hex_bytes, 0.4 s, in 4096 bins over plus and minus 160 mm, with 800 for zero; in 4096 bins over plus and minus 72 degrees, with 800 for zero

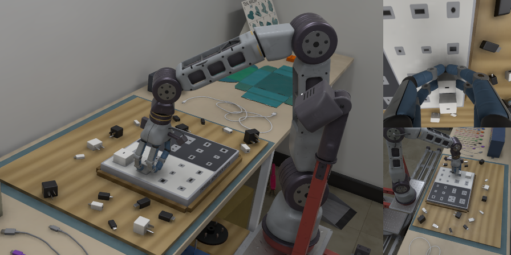R -33 718 1166, -9 100 4, -49 -1 -87, 1, tips 19 -11 143, 18 6 141, -18 22 146, -18 -24 146. Base. Camera 789, 5 45 89, 99 -11 0

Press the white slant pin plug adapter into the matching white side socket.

7F88047CC800800800AB88007518168008C981C8008EC82880072C827800800800
